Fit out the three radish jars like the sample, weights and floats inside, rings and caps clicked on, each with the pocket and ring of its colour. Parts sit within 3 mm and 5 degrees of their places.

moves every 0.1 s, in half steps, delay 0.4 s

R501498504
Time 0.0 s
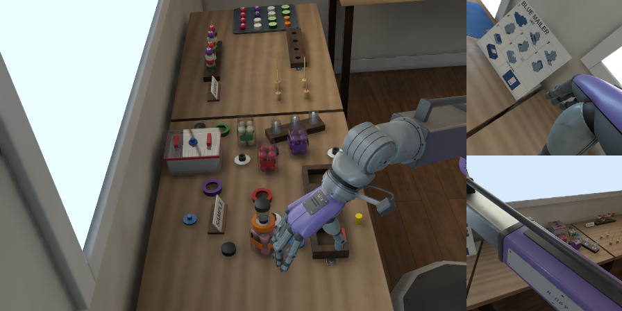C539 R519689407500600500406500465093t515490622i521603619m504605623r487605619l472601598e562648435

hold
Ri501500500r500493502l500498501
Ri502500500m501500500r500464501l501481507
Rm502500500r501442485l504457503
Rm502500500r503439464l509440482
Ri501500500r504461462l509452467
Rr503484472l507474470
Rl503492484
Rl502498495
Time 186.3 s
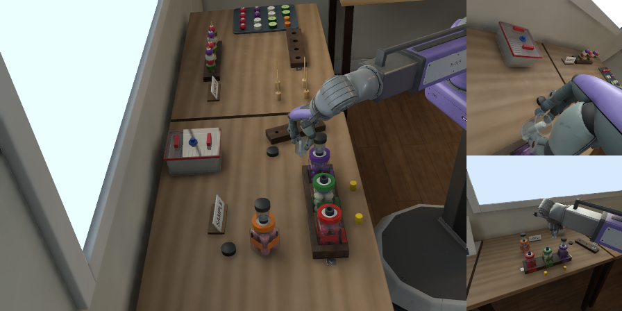C539 R528717523500600501442499581024t515527622i524566623m506566623r492529564l483531556e565671520

R515520485
R506518497
R501510504
hold
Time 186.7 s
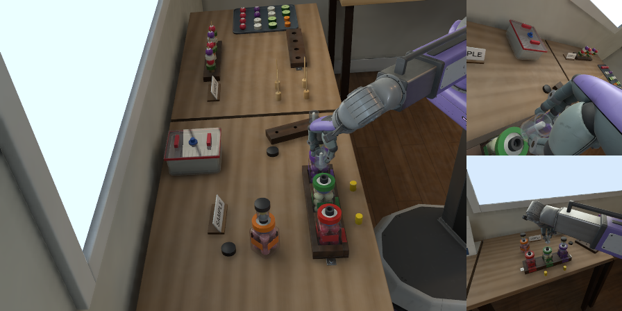C539 R538716508500600500442499581024t516527622i524566623m506566623r492529564l483531556e574670506

hold
hold
R500500502
R501504504502502500500
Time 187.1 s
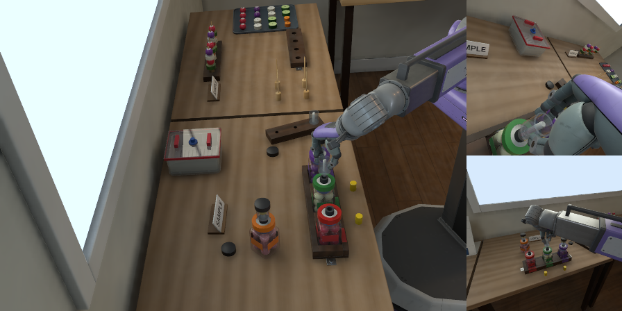C539 R539719507500600500441500581024t516527622i524566623m506566623r492529564l483531556e576673505

R499508506
R499510506
R501510504
R502510502
R500510502
R500510502
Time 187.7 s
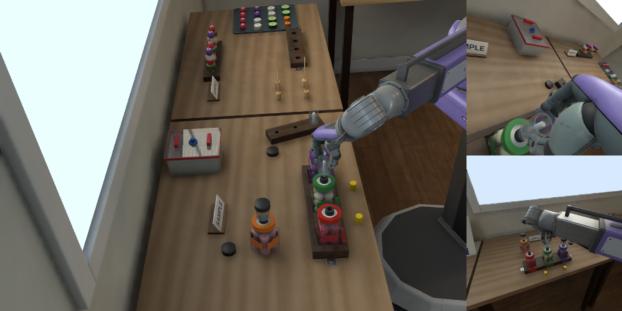C539 R539720507500600501442499582024t516527622i524566623m506566623r492529564l483531556e575674504

R501510504
R500510502
R500506502
hold
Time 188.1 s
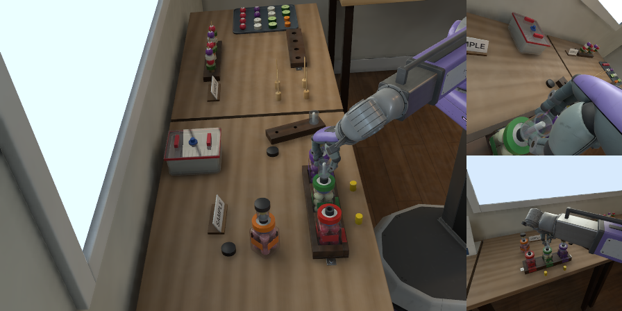C539 R539723507500600501442499582024t516527622i524566623m506566623r492529564l483531556e576676505

hold
Rt502511497i499493499m500494498r500500499
Rt500502500i500499500m500499500r500500499l501500500
R501496504t500499500i500501500m500501500r499500500l500500499
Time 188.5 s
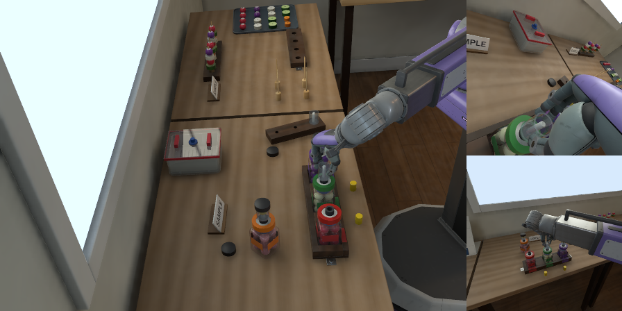C539 R539725507500600501442499582024t516527622i524566623m506566623r492529564l483531556e575678505

Rr499500500l500500501
Rt500500499i500501500m500501500r500500499l500500501
Rt500499500i500501500m500501500r501500500
R500496502t500496500i500504500m500504500
R500494502t500494500i500507500m500507500r500500503l500499504
R500490502t500496500l500501509
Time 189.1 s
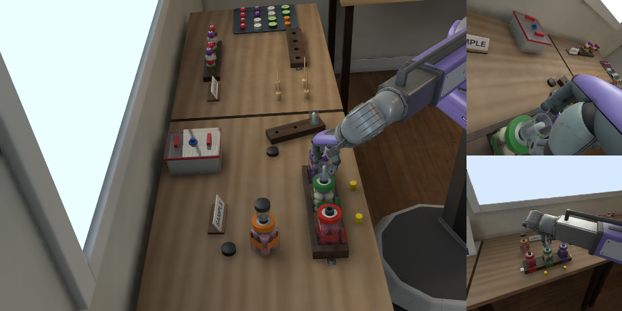C539 R539725508500600501442499582028t516525622i524568623m507568623r492529565l483531556e576677505

R501486504i499503500r499502509l500500507
R501478504l500500506
R501472504r499501505l500501507
R505472507500502500500t500501500r500501503
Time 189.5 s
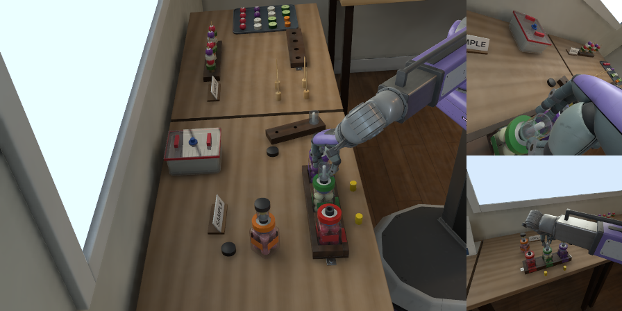C539 R539725507500600501442499582035t515521622i524572623m507572623r493528566l483531557e576677505

R515478513500506500500r500501503l500502504
R532496527500510500500l500501502
R546516540500516500500l500501502
R556538550498520500500
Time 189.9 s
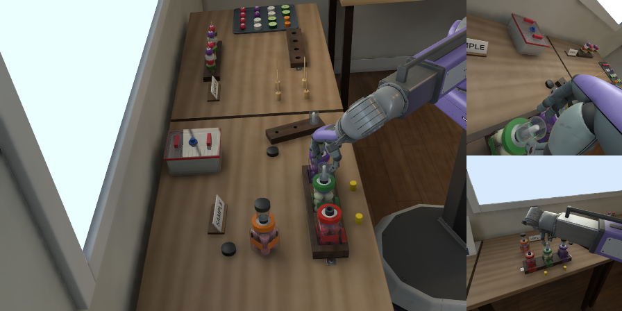C539 R539721508500600501442499582041t515519622i523575623m507575623r492530575l482530566e576674505

R561554556498522500500
R561566554500522500500
R556574548500520500500
R549582542500518500500
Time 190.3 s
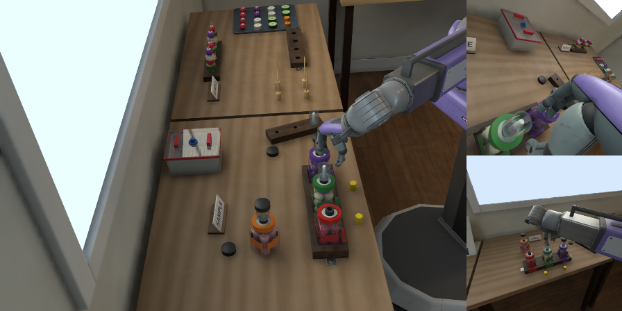C539 R545720512500600501448499585040t515520622i523575623m507575623r492531578l482532570e580673508

R539584535500514500500
R525578524500510498500
R515568513500506498500
R505548507
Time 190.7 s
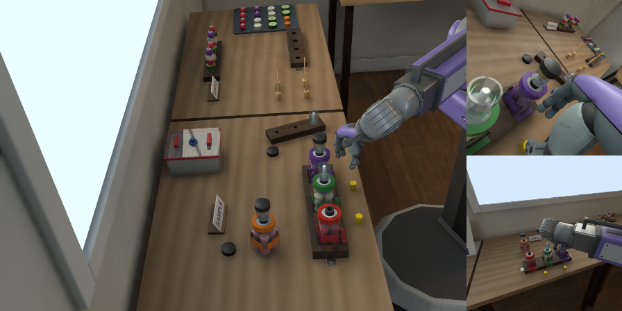C539 R557733522499600500461500592040t516520622i523575623m507575623r492531578l482532570e589684516

R503532504
R501514504
hold
hold
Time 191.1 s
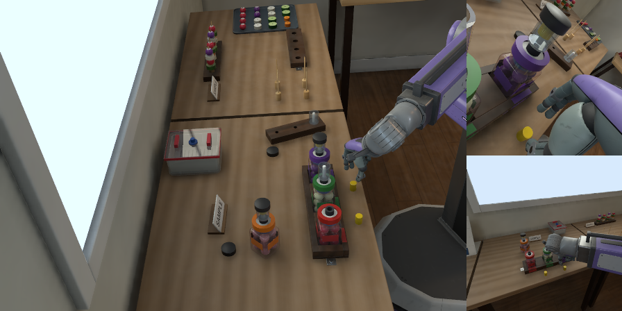C539 R563749527500600500468500595040t515520622i523575623m507575623r492531578l482532570e593697520

hold
R498508502t500504500i500494500m500495500
R498516502t500507500i500491500m500492500
R500520502t499510500i500488500m500489500
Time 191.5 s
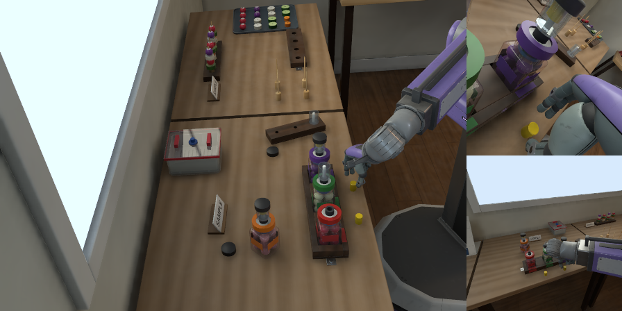C539 R563754527500600500469500595040t515520622i523575623m507575623r492531578l482532570e593701520

R501518504t499511500m500489500
R501514504t500511500i500493499m500494500
R500508502t500504500i500495499m500494500
Rt500501499i500499500m500497499
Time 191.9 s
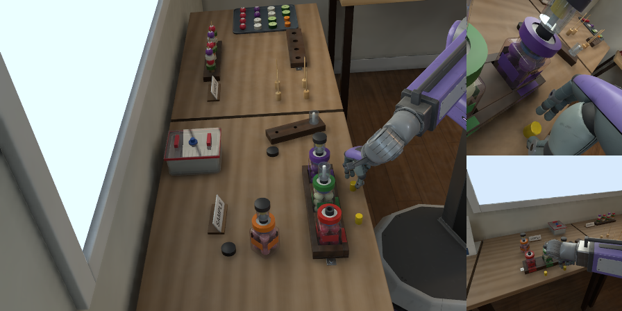C539 R563756527500600500469500595029t516525622i523568623m507569623r492531578l482532570e593702520

R500502502t501505497i499497499m499495497r500499498l501500499
Rt502512495i499496499m499494497r500499496l501499496
Rt502514495i499494499m499494497l502499496
Rt501513496r500499496l502499496
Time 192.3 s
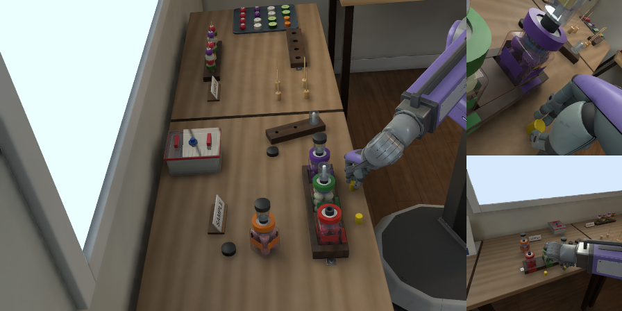C539 R563758527500600500469500595013t515532623i524561623m507561624r492531578l482532570e593705520

Rt501512496m500494498r500499496l502500496
Rr500499496l501499496
Rr500499496l501499496
Rr500499496l500499496
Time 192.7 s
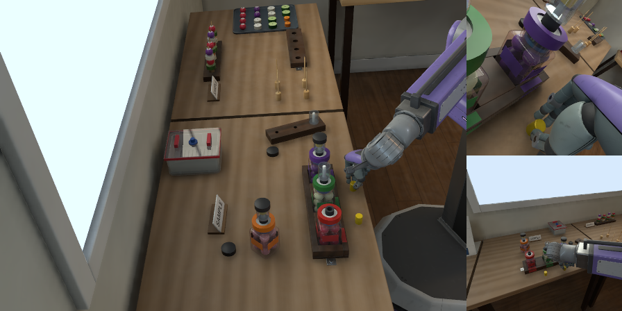C539 R563759528500600500469500595011t515534621i523561623m506560622r492530575l483531566e593705520

R500494502t500512496r500499496
R500482502r500499496
R498460500500498500500r500499496l501501498
R498436500
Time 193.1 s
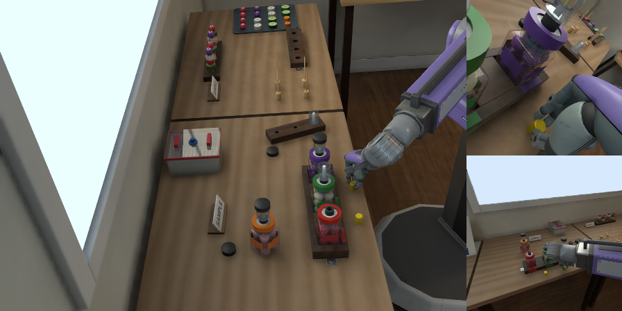C539 R563759528500600500469500595011t515534621i523560622m506560623r492529571l484530561e593705520

R493414497500496500500
R489398494500490500500t502511496r500500497l500501499
R481390487500484500500
R474390479500478500500
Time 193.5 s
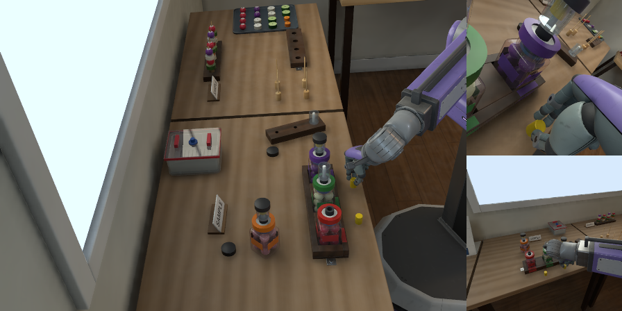C539 R563753527500600500468500595011t514534621i523560622m506560623r492528567l484530558e593702520

R464400472500470500500
R457412467500464500500
R454428464500462500500
R452444462500460500500
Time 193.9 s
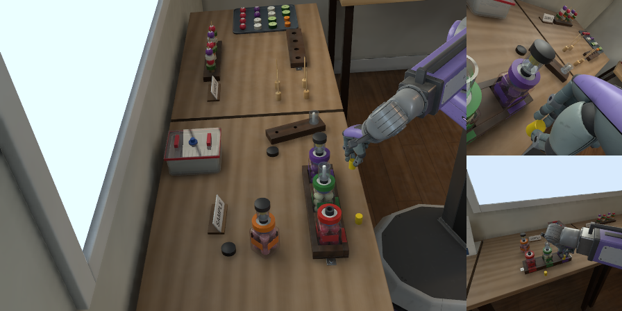C539 R560733525500600500461500592011t514534621i523560622m506560623r492528565l483531556e592686520

R452460462500460502500
R452472462500460502500
R454484464498462500500
R457496465498464500500
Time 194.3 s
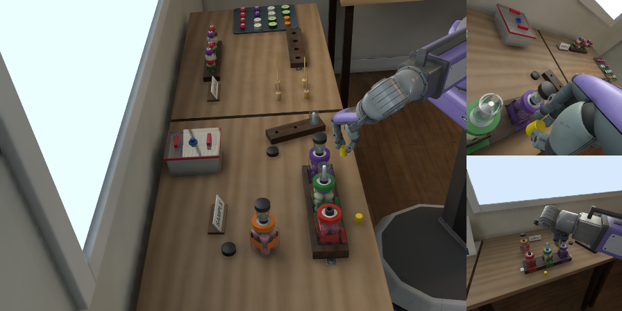C539 R552716518501600500439500580011t514534621i523560622m506560623r492528564l483531556e589672516

R469508475498472502500
R483518487498484502500
R496518499
hold
